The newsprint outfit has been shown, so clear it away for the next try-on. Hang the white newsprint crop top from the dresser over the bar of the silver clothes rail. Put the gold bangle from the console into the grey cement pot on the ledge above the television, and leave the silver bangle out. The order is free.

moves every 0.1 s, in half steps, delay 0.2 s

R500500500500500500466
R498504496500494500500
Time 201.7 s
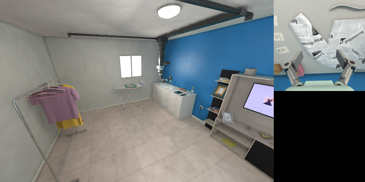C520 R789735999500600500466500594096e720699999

R500510489500486500500
R498516479500478500500
R496522472500470500500
R496528466500466500500
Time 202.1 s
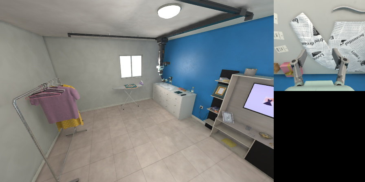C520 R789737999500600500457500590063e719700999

R496528466500464500500
R497526468500464500500
R497528468500464500500
R496528466499462499500
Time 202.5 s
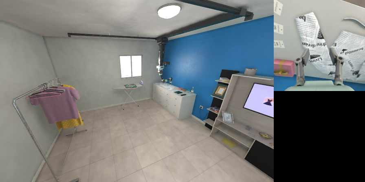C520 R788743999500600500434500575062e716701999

R496528466499462499500
R496528466500464500500
R496528466500464500500
R496528469500464500500
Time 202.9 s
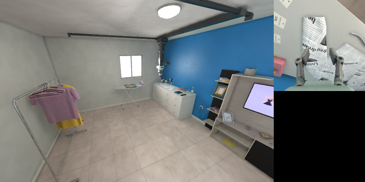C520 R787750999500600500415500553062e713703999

R496530472499464499500
R498534476499464499500
R498540485500464500500
R500544492500464500500
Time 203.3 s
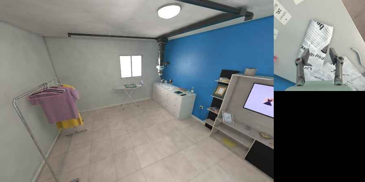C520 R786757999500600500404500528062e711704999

R500544497500466500500
R499540499501472499500
R500528500500480497500
R500516500499488499500
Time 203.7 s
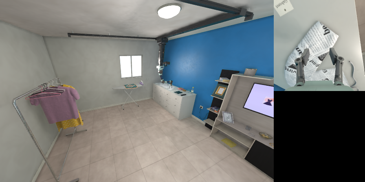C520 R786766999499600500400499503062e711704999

hold
hold
hold
hold
R500504500
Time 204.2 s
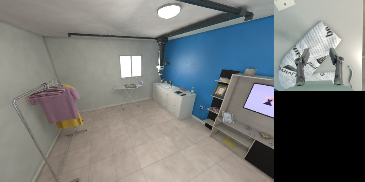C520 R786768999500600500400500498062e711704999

R500508500
R500510500
R500510500
R500510500
R500510500
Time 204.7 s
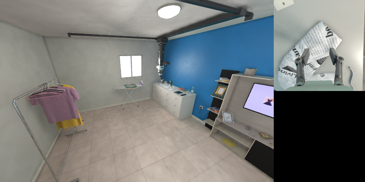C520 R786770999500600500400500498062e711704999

R500510500
R500510500
R500510500
R500512500
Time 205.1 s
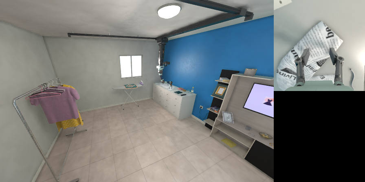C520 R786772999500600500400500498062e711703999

R500512500
R500510500
R500510500
R500510500
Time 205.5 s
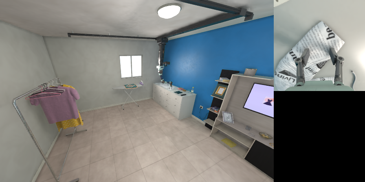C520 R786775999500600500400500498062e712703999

R500510500
R500500500
hold
hold
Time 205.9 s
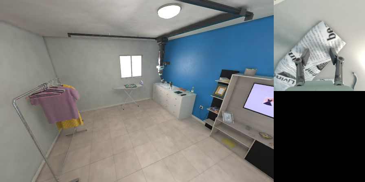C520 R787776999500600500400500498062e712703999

hold
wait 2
R499500501500500500490
R499500501501500501490
R500500500501500501490
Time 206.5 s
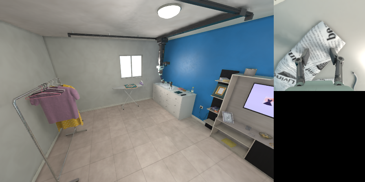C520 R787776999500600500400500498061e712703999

R499502499500500500490
R497500500500500500490
R497500500499500501490
R499502499499500501490
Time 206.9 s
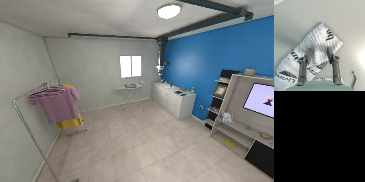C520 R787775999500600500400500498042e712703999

R499502499500500500490
R499504499500500500490
R497504500500500500490
R497504500500500500490
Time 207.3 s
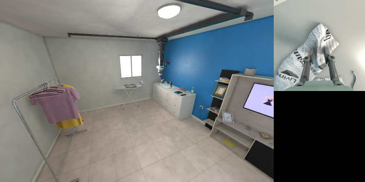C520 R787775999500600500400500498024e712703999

R497504500501500501491
R499504499500500503493
R499504499499500501495
hold
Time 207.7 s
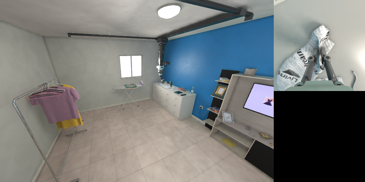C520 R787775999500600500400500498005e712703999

hold
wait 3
R500480508
R501454520
R504430534504502498500
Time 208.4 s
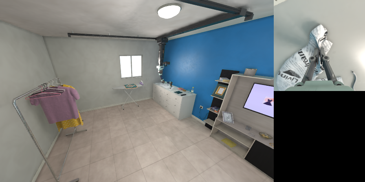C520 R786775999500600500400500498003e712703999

R509416544507506498500
R513408556511512500500
R516412565516516501500
R517414570520520499500
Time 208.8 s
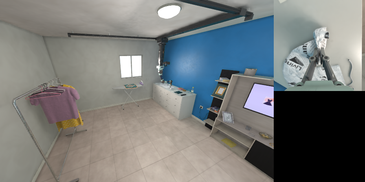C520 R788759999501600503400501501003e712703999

R517418570521522498500
R515416572521520498500
R512414572523520499500
R505416571524516498500
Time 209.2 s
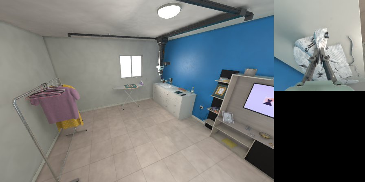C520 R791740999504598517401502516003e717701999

R495412570524514495500
R487412570522510494500
R483414566522508494500
R483412566522508494500
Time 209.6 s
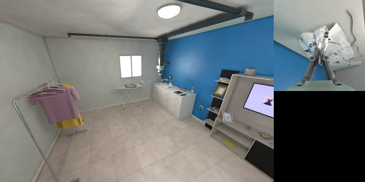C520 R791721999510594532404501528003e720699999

R483410566522508494500
R481412564522506494500
R480412566524506492500
R481412564524506492500
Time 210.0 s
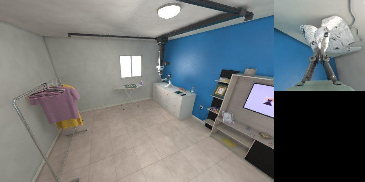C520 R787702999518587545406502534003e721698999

R481412564524506492500
R482412560522508494500
R481408559522508494500
R483402550522506491500
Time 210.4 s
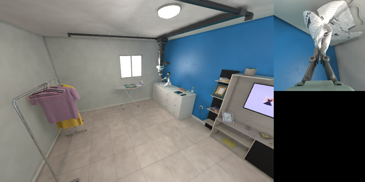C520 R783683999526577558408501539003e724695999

R486398542522506491500
R488396533519506491500
R488396527519506491500
R488396524521506489500
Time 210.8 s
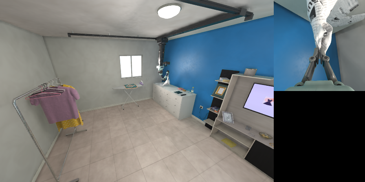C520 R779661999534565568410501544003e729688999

R488394524521506489500
R488390524519506488500
R488392524518506489500
R488394524519506491500
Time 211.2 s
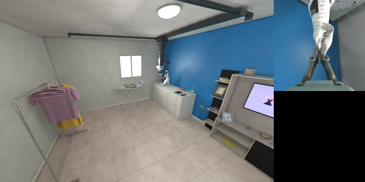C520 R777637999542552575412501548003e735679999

R488394524521506489500
R488396524519506488500
R490392523518506489500
R489392520517506491500
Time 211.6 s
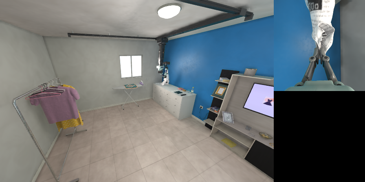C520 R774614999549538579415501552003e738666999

R491394516514504491500
R493390510514504491500
R497390506512504492500
R499392504508504494500
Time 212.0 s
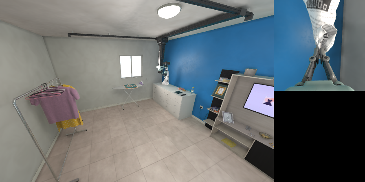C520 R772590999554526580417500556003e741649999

R499390504508504494500
R496388504508502494500
R497390503508502494500
R497392503510504493500
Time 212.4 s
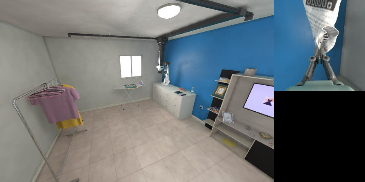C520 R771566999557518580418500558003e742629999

R497392503510504493500
R497388503510504493500
R497390503508502494500
R497390503508502494500
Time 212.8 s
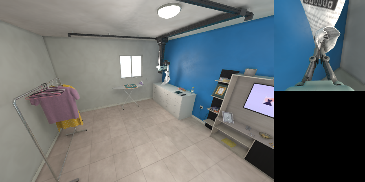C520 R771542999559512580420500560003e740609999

R497390503510504493500
R497396503510504493500
R499402501508504494500
R499424501507502496500
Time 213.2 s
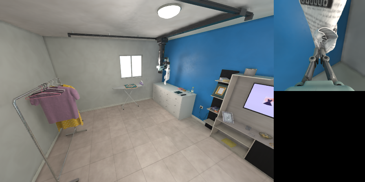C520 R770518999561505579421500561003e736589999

R499450501
R499474501504500496500
hold
R500498500
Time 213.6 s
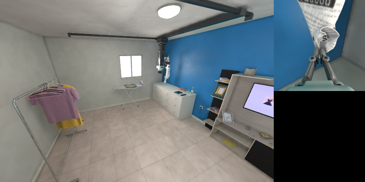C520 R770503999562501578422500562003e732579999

hold
hold
B496496496
B490490490
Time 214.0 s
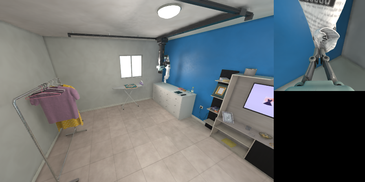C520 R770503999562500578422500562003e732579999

B482484484
B475478477
B469472471
B463466465
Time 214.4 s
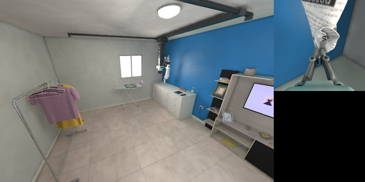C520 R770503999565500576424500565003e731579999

B458462462
B455459459
B453458456
R500500500500502500500 B451457454
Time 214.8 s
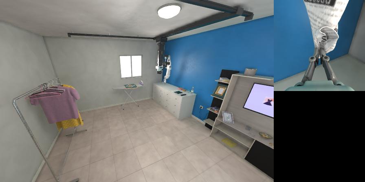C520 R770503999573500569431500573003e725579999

B450456454
R500500500 B449455453
B453458456
B456461459
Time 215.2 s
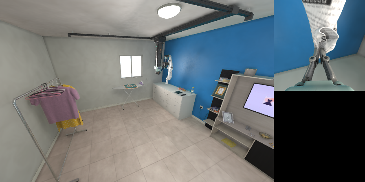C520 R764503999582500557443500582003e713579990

B459464463
B464468466
B470473471
B476478478
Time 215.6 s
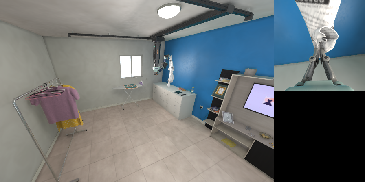C520 R754503996588500547453500588003e700579965

B483484484
B491491491
B497496496
B498493495
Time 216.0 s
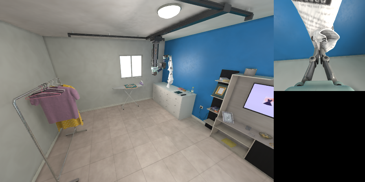C520 R748503980591500541459500591003e693579955

B495485489
B491474482
B488465475
B486457469
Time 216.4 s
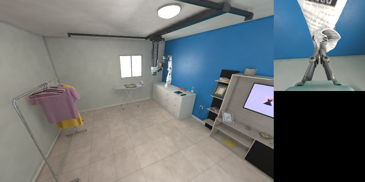C520 R747503972592500539461500592003e691579947

B483451465
B480446461
B478441457
B478438454
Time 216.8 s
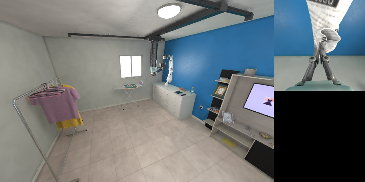C520 R742503941596500530470500596003e683579919

B478437454
B478437454
B477438454
B478441456
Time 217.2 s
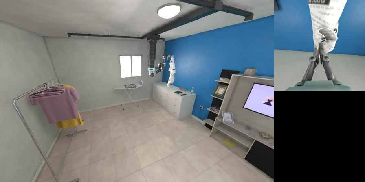C520 R730503899599500516484500599003e668579884

B480444459
B482449463
B485457469
B488464474
